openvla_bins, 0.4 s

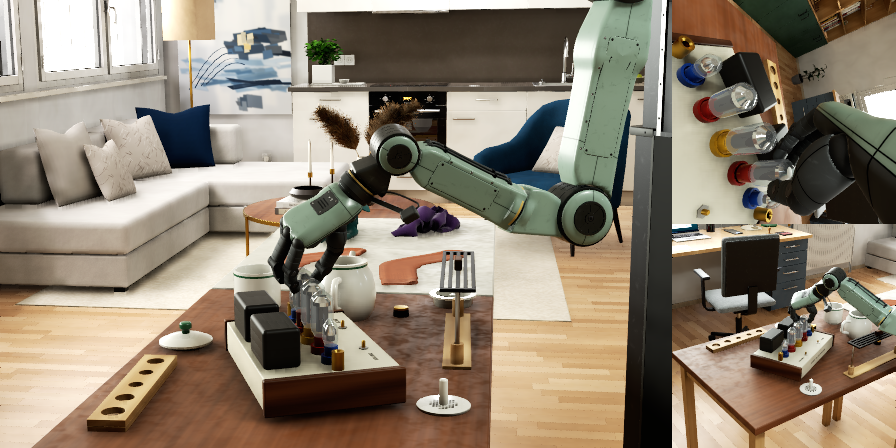R -53 89 1693, -22 79 57, -86 12 -49, 26, tips 19 32 148, 31 77 150, 9 78 150, -13 52 68. Base. Camera 548, -1 -98 -18

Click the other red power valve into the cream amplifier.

128 133 129 128 128 128 24 128 128 128 128 128 128 128 128 128 128 128 128 128 128 128
